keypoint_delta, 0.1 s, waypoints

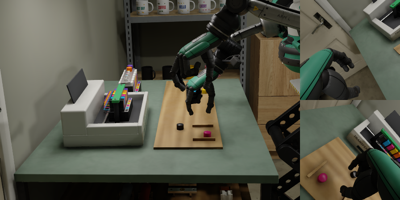R 141 441 1307, 0 100 0, -98 0 -19, 26, tips 15 19 125, 15 75 126, 6 43 74, -10 40 66, -22 39 60. L 99 280 1031, 0 100 0, 100 0 -9, 43, tips 15 -18 125, 24 -76 125, 6 -76 125, -10 -40 66, -21 -39 59. Base. Camera 528, -1 29 96, 100 4 0

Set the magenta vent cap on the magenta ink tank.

R517524460505500502496500499t500500500i500500500m500500499r500500499l500500500 L500500499494499502503499501t500500500i499500500m500499500r500500500l500500500 B501500500
